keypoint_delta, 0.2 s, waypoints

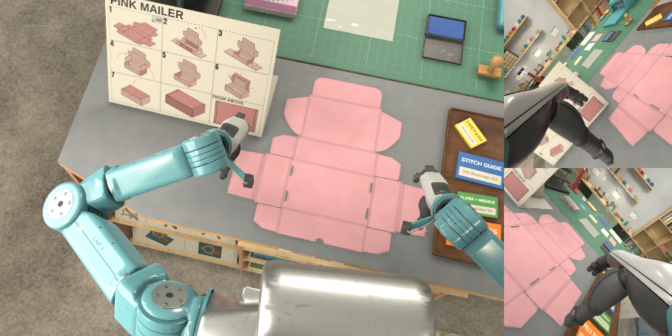R 377 1119 376, 2 100 1, 9 -1 100, 91, tips 15 -7 124, 21 99 126, 4 100 125. L -29 1066 472, -4 100 0, -36 -1 -93, 96, tips 15 12 123, 21 -106 124, 4 -106 125. Base. Camera 1283, 1 93 38, 100 -1 0

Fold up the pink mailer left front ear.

R479501506521500522486497489t500508500i500494500m500494500 L502508491474497511508501494 B500500500
